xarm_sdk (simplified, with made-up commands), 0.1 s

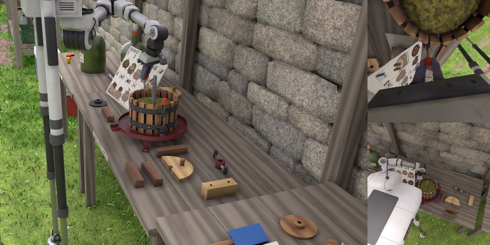R 536 11 243, -16 30 -94, -87 -49 -1, 16. Base. Camera -80 -1668 794, 41 82 -40, 91 -42 7
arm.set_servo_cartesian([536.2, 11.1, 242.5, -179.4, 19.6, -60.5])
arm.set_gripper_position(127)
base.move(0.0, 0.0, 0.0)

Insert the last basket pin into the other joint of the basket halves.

arm.set_servo_cartesian([536.2, 11.1, 225.6, -179.5, 19.4, -60.6])
arm.set_gripper_position(3)
base.move(0.0, -0.1, 0.0)
